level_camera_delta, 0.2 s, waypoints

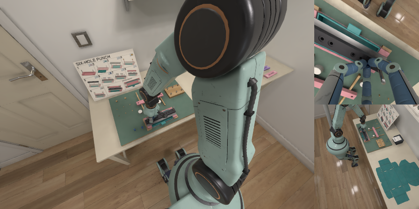R -32 607 310, 0 100 0, -90 0 -43, 5, tips 0 -8 146, 11 6 147, -9 6 146. Base. Head -26 56. Camera 1469, 0 83 56, 100 0 0

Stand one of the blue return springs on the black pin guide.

R500501499500500500495t500507496i488493493m511495494 B500500500
